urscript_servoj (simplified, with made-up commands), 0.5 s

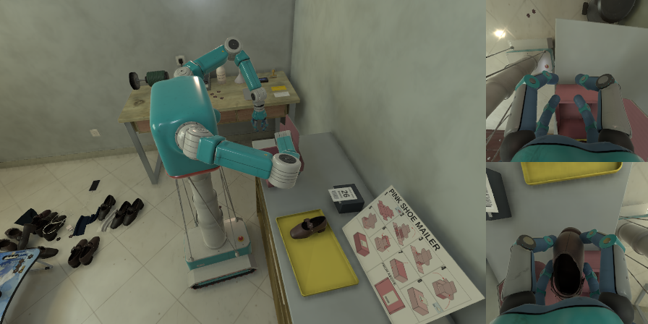R joints 68 52 -82 111 66 -80 -50, 430 -225 976, 15 -13 -98, -57 80 -19, 59, tips 0 -28 122, 33 0 122, 0 45 123, -35 0 122. L joints 100 47 -118 110 95 -48 -63, 407 187 992, 0 -1 -100, 74 67 0, 37, tips 0 25 123, 26 0 123, 0 -25 123, -25 0 123. Torso joints 582. Base. Camera 53 -998 1842, 14 73 -67, 97 -25 -6
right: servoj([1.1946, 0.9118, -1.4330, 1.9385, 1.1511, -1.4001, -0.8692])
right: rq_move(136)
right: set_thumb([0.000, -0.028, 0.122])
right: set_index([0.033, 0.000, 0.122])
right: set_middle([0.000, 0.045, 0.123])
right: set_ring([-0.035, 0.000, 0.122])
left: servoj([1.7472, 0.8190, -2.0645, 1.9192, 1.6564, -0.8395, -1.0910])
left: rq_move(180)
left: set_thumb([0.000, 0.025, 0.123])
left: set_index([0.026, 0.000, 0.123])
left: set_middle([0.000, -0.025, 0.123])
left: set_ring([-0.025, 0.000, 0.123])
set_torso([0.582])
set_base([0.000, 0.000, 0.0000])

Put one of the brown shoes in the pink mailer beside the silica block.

right: servoj([1.2868, 0.5474, -1.4252, 1.6535, 1.1825, -1.4524, -0.8231])
right: rq_move(166)
right: set_thumb([0.000, -0.015, 0.118])
right: set_index([0.015, -0.005, 0.116])
right: set_middle([0.001, 0.028, 0.120])
right: set_ring([-0.018, -0.005, 0.117])
left: servoj([1.7461, 0.8186, -2.0651, 1.9190, 1.6553, -0.8384, -1.0907])
left: set_thumb([0.000, 0.026, 0.123])
left: set_middle([0.000, -0.025, 0.122])
left: set_ring([-0.025, 0.000, 0.122])
set_base([0.000, 0.000, -0.0003])
